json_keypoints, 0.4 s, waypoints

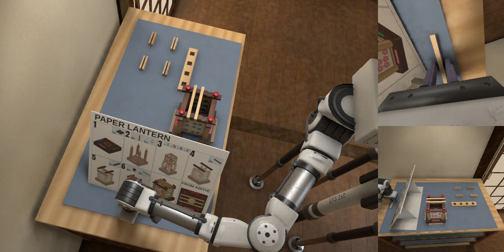R 740 297 821, 0 0 -100, 13 99 0, 21. Base. Camera 622 453 1852, 1 -44 -90, -97 -21 10
{"arm": {"points": [739.8, 297.4, 941.0, 736.9, 277.0, 821.0, 742.4, 317.7, 821.0]}, "base": [0.0, 0.0, 0.000]}

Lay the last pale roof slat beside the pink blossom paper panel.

{"arm": {"points": [740.2, 297.2, 939.0, 738.4, 287.4, 819.0, 741.1, 307.4, 819.0]}}
